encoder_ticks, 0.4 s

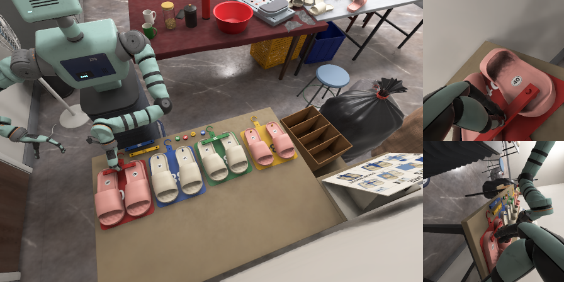R joints 5 78 -2 133 103 -55 -48, 396 -260 927, 54 1 -84, -1 100 0, 81, tips 12 -13 102, 18 92 103, 4 92 104. L joints 59 20 -54 98 56 -113 108, 511 -9 848, 0 -2 -100, -100 -2 0, 0, tips 12 -34 105, 18 -44 106, 3 -43 105. Torso joints 222. Base. Camera 992 293 1715, -48 16 -86, 32 95 0
2103,2933,2028,3560,3222,1418,1503,81,12,-13,102,18,92,103,4,92,104,2723,2277,1435,3161,2682,764,3275,0,12,-34,105,18,-44,106,3,-43,105,222,0,0,2048

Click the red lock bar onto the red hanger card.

2112,2933,2023,3557,3224,1416,1506,81,12,-13,102,18,91,103,4,92,104,2724,2280,1431,3157,2684,769,3273,0,14,-44,101,17,-35,102,4,-41,104,221,0,0,2048
